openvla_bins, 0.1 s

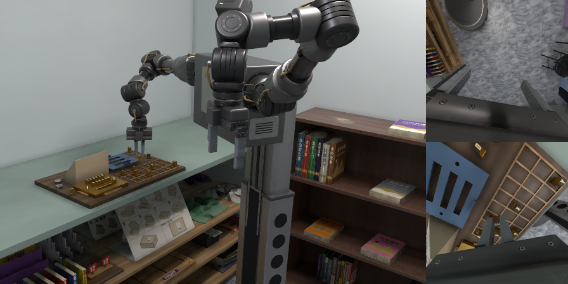R -327 55 2023, -4 95 30, 99 0 14, 14. L 28 30 1052, -4 95 30, 47 28 -84, 110. Base. Camera 762, 4 -95 -30

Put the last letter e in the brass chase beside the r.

123 132 115 130 91 116 0 128 128 128 128 128 128 255 128 128 128
